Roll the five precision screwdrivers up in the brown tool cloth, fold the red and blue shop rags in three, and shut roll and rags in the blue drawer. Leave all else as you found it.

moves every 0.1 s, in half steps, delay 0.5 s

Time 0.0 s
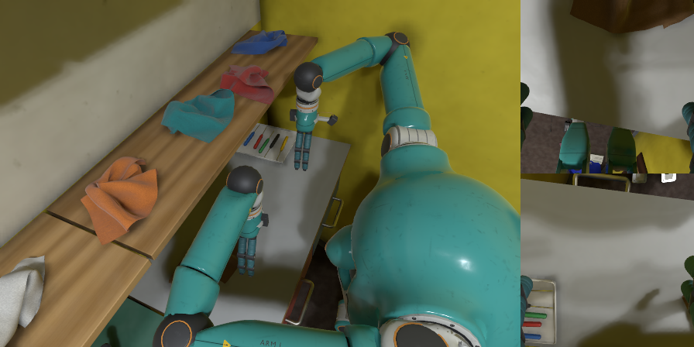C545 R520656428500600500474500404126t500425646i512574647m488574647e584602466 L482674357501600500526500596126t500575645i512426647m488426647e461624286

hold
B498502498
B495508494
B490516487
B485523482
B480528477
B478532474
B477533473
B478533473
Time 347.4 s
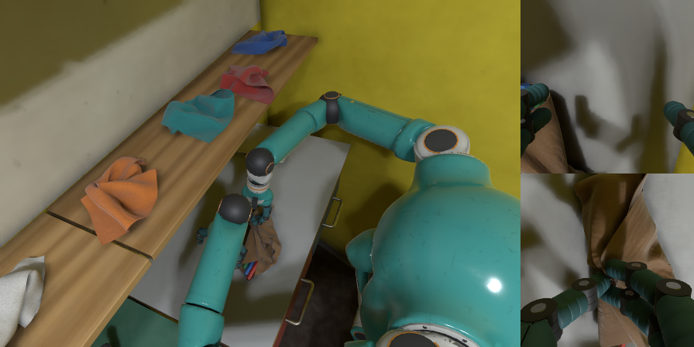C545 R479691391487599500597513480000t500494646i512506648m488500646e540632443 L456686359469594514415466539099t500558646i512443647m488443647e463642278

R455520513497518504500
R455520513498518502500
R466516511498514502500
R477510506498510502500
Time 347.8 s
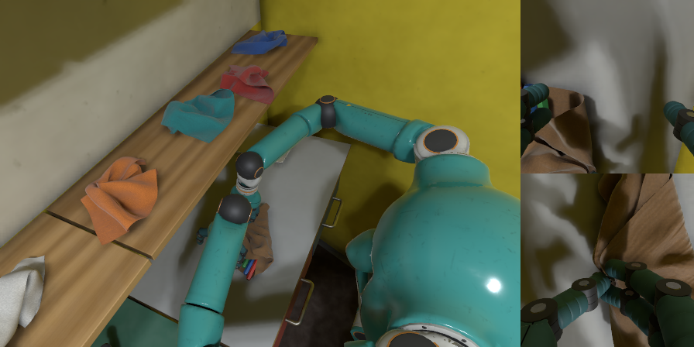C545 R469695394481598503592519465000t500494646i512506648m488500646e537633441 L456686359469594514415466539099t500558646i512443647m488443647e463642279

R487504504
L500500500
R500500500
hold
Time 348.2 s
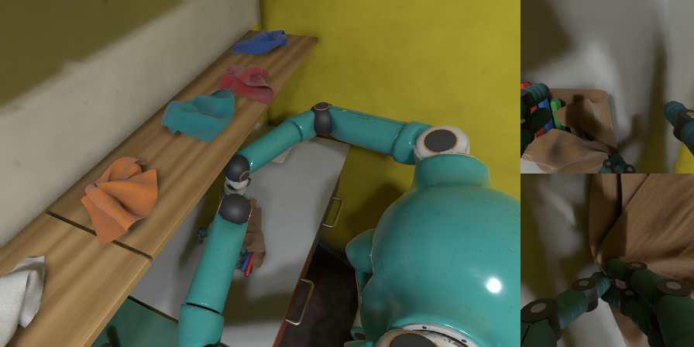C545 R459699397480598504586519453000t500494646i512506648m488500646e533636436 L456686359469594514415466539099t500558646i512443647m488443647e463642279

hold
hold
hold
hold
hold
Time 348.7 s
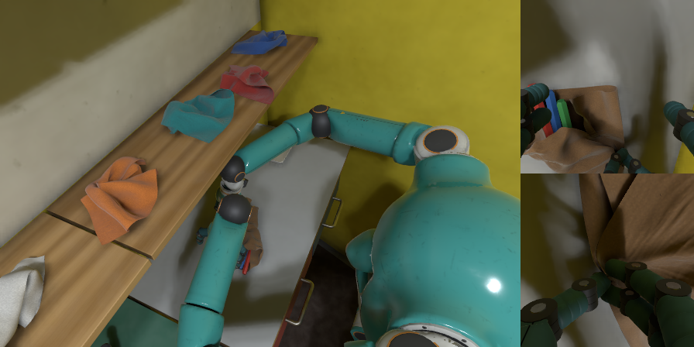C545 R457700397480598504585519450000t500494646i512506648m488500646e532637435 L456686359469594514415466539099t500558646i512443647m488443647e463642278

Rt500507497i500491496m500498499
Rt500498499i500501498m500508501
Rt500485500i500515499m500521501
Rt500480500i500520499m500526501
Rt500478500i500520499
Rm500513500
Ri500507500m500507500
Rt500498500i500503500
hold
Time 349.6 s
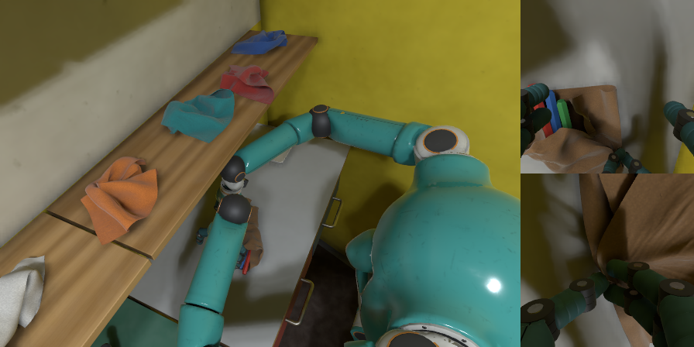C545 R457700397480598504585520450001t500490646i512509647m488507646e532637435 L456686359469594514415466539099t500558646i512443647m488443647e463642278

hold
hold
hold
R504492501502498502500
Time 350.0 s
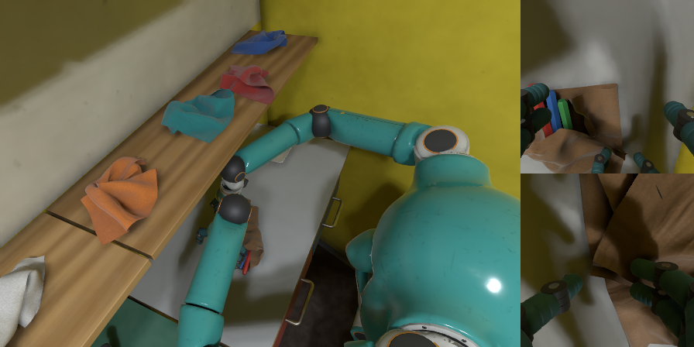C545 R457700397480598504585520450042t500469646i512529646m488528647e532637435 L456686359469594514415466539099t500558646i512443647m488443647e463642278

R508484499503494505500
R514478500505492507500
R520474501507492509500
R524472504508492511500
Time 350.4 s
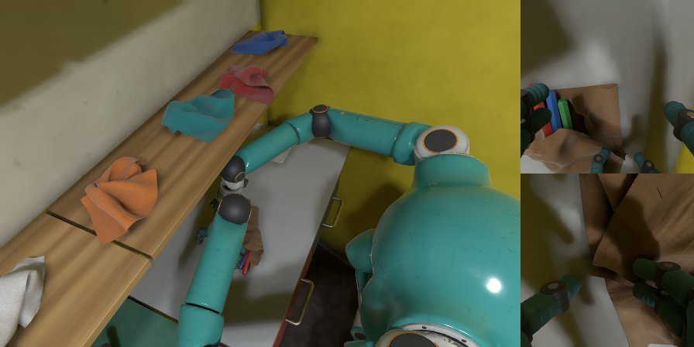C545 R457700397480598504585520450044t500469646i512530647m488530647e532637435 L456686359469594514415466539099t500558646i512443647m488443647e463642278

R526474502508492511500
R522482501506494511500
R516488501505496507500
R508494501
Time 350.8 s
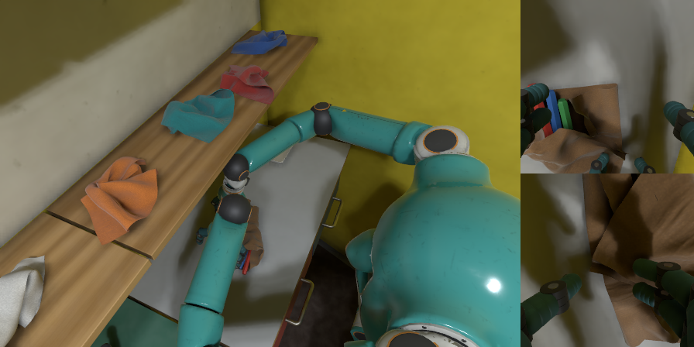C545 R459697397477597505586523454044t500469646i512530647m488530647e534636437 L456686359469594514415466539099t500558646i512443647m488443647e463642278

hold
hold
hold
R496504501498500498500
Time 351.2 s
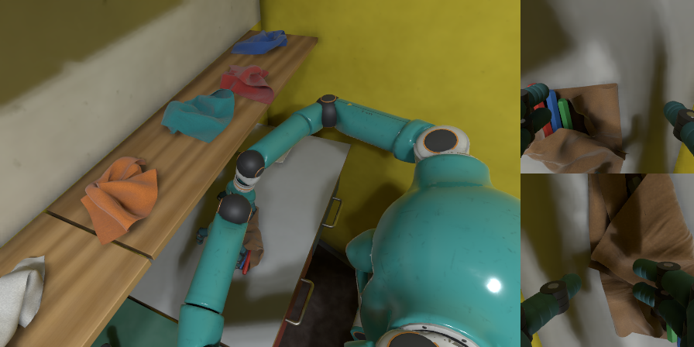C545 R463691398468594509586533460044t500469646i512530647m488530647e538633442 L456686359469594514415466539099t500558646i512443647m488443647e463642278

R489508502499500496500
R484512501499502492500
R479516503500502490500
R477516504500500488500
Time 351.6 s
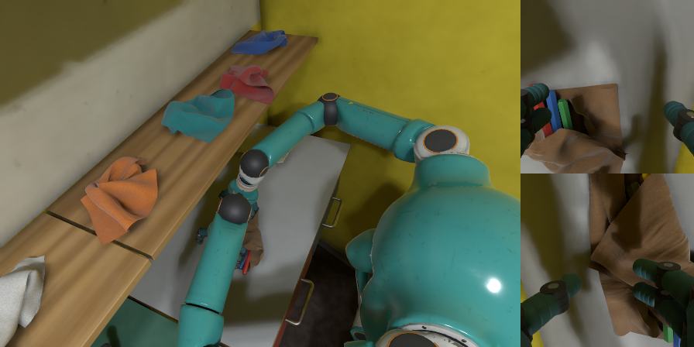C545 R464691398467594510585534461044t500469646i512530647m488530647e539633442 L456686359469594514415466539099t500558646i512443647m488443647e463642278

R477516504500500488500
R479518503500502490500
R483522503498502489500
R485524504496500489500
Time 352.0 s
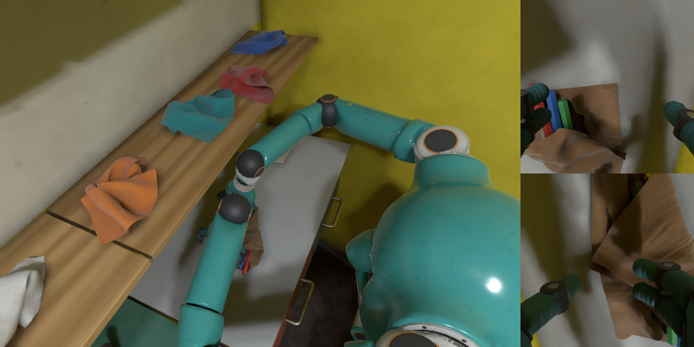C545 R463692398470595509586531460044t500469646i512530647m488530647e537633441 L456686359469594514415466539099t500558646i512443647m488443647e463642278

R488524502495500491500
R491522503497500493500
R494516501
R498508502500500498500
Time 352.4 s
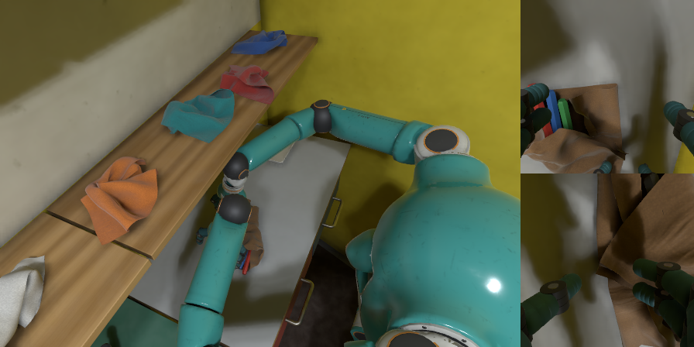C545 R458696399479597509588523460044t500469646i512530647m488530647e532634436 L456686359469594514415466539099t500558646i512443647m488443647e463642279

R500502500
hold
hold
hold
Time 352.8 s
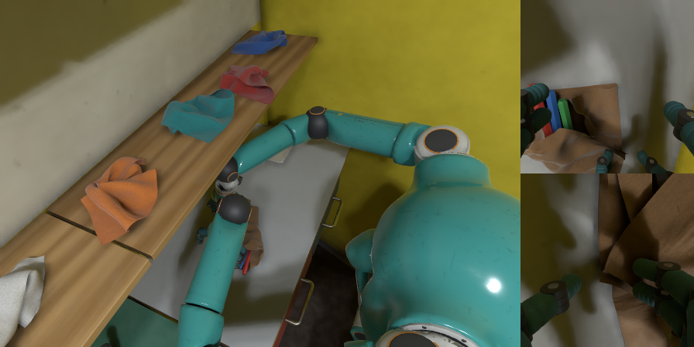C545 R456701400486599507590516459044t500469646i512530647m488530647e529637432 L456686359469594514415466539099t500558646i512443647m488443647e463642279

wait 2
R498502502497500493500
R496504501494500487500
R496506501492500485500
R498506502492500485500
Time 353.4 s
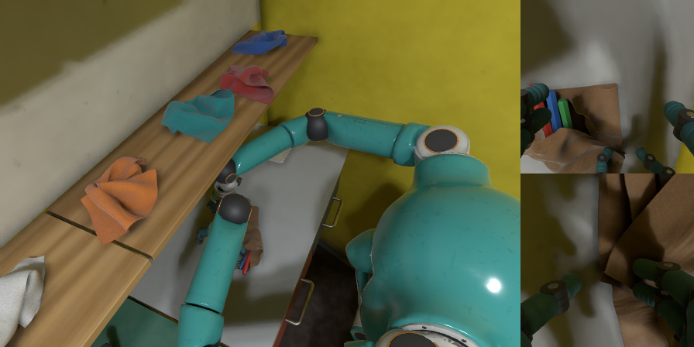C545 R455702400486599507590515459044t500469646i512530646m488530647e529637431 L456686359469594514415466539099t500558646i512443647m488443647e463642278

hold
hold
hold
R502500498t500505500i500495500m500494500
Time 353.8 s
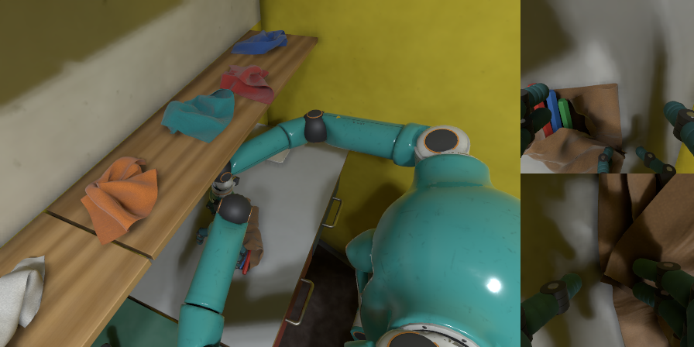C545 R455702400493600504591508459044t500469646i512530646m488530647e527637429 L456686359469594514415466539099t500558646i512443647m488443647e463642278

hold
R504500499t500505500i500495500m500494500
R506500499t500505500i500495500m500494500
R507500497t500505500i500495500m500494500
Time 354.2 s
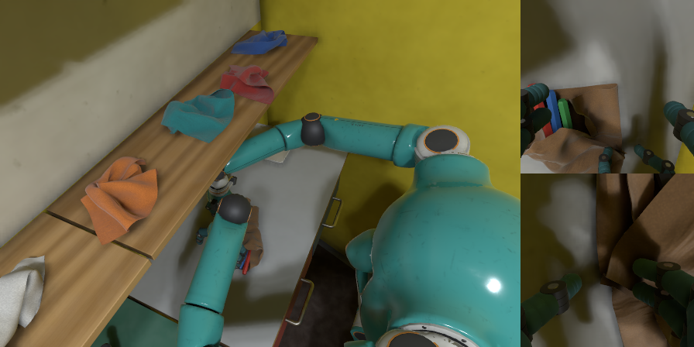C545 R455703400498600501591502458044t500469646i512530646m488530647e526638427 L456686359469594514415466539099t500558646i512443647m488443647e463642278

R505500497t500505500i500495500m500494500
R504498499t500505500i500495500m500494500
R504498499t500505500i500495500m500494500
R505500497t500505500i500495500m500494500
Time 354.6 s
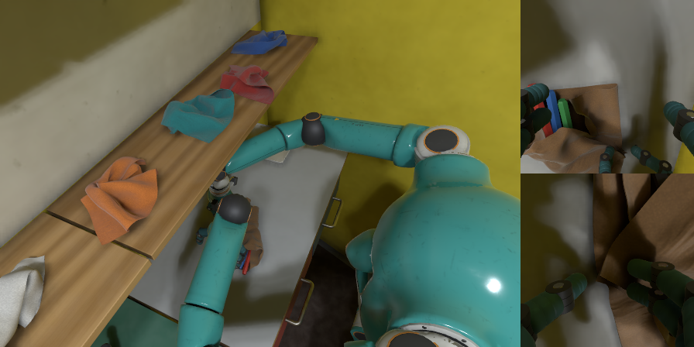C545 R456703400498600501591502458033t500474646i512525646m488524647e526638427 L456686359469594514415466539099t500558646i512443647m488443647e463642278

R507500497t500505500i500495500m500494500
R506500499t500505500i500495500m500494500
R504500499t500505500i500495500m500494500
R505500497t500505500i500495500m500494500
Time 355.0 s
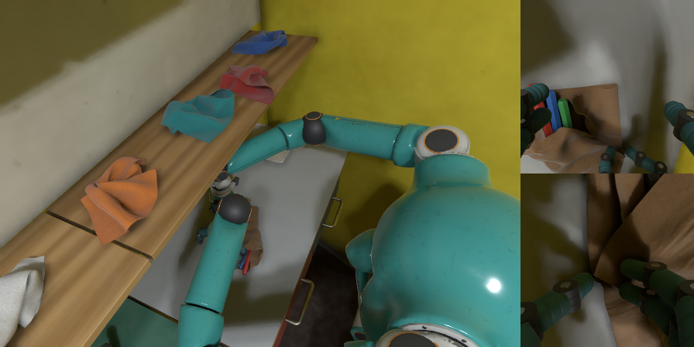C545 R457703399498600501591503458020t500480646i512519646m488517647e526638428 L456686359469594514415466539099t500558646i512443647m488443647e463642278

R505500497t500505500i500495500m500494500
Rt500505500i500495500m500494499
R502500500t500505500i500495500m500494499
Rt500506500i500495500
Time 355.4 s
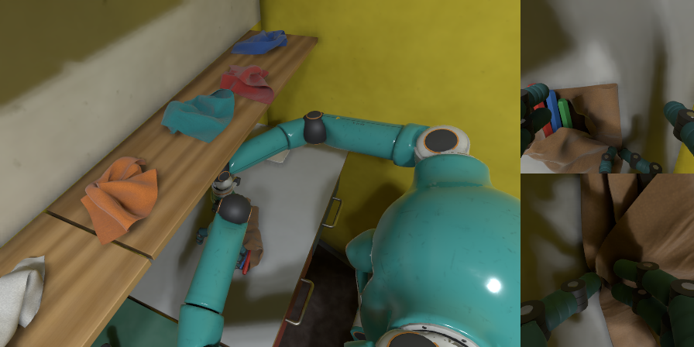C545 R458703399498600501591503458008t500487646i512513647m488510647e527638429 L456686359469594514415466539099t500558646i512443647m488443647e463642278

Rt500506500i500495500
Ri500494499
Rt500506497i500494498m500495498
Rt500510495i500491496m500493497
